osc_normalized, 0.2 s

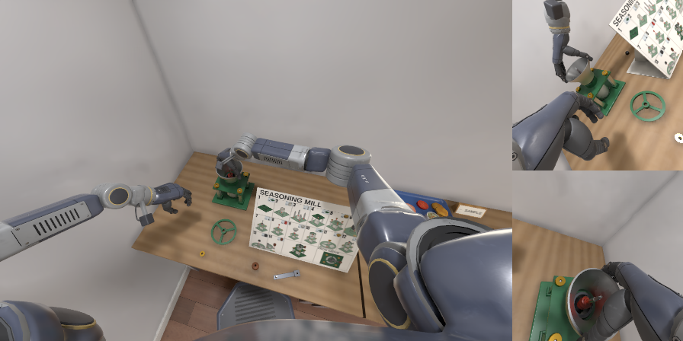R 601 28 212, -1 -1 -100, 81 59 -1, 96, tips 15 -19 119, 21 112 120, 4 109 123, -12 107 122, -27 103 103. L 444 220 220, 0 0 -100, -59 81 1, 34, tips 15 -22 124, 24 -71 126, 7 -71 125, -10 -40 66, -21 -39 60. Base. Camera 109 -11 815, 61 -10 -79, -17 -99 0

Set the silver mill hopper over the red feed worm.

[0.004, -0.001, -0.095, 0.000, 0.000, 0.000, -1.00, 0.000, 0.000, 0.000, 0.000, 0.000, 0.000, 0.000, 0.000, 0.000, 0.000, 0.000, 0.000, 0.000, 0.000, 0.000, 0.000, 0.000, 0.000, 0.000, 0.000, 0.000, 0.30, 0.000, 0.000, 0.000, 0.000, 0.000, 0.000, 0.000, 0.000, 0.000, 0.000, 0.000, 0.000, 0.000, 0.000, 0.000, 0.000, 0.000, 0.000]
